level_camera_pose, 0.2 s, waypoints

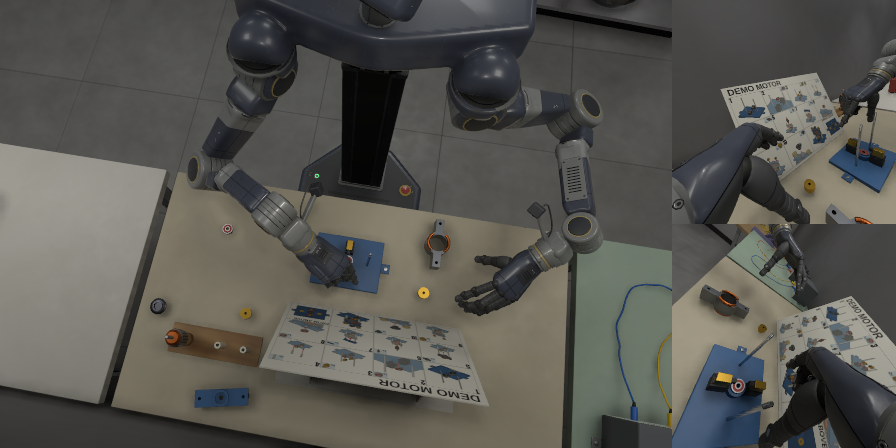R -12 1036 189, 4 99 -11, 85 -9 -52, 70, tips 15 -12 123, 15 102 125, 6 44 75, -10 40 66, -22 39 60. L 284 997 159, -62 78 6, 48 33 81, 96, tips 15 12 123, 21 -106 124, 4 -106 125, -13 -107 122, -28 -104 102. Base. Camera 2010, -1 96 27, 100 1 0
R497759297504599489585491448070t500500500i500500500m500500500r500500500l500500500 L571749290438578506548533581096t500500500i500500500m500500500r500500500l500500500 B500500500

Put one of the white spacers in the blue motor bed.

R494759297505599490580490441049t500517502i500488500 L571749290438578505548532582096 B501500500
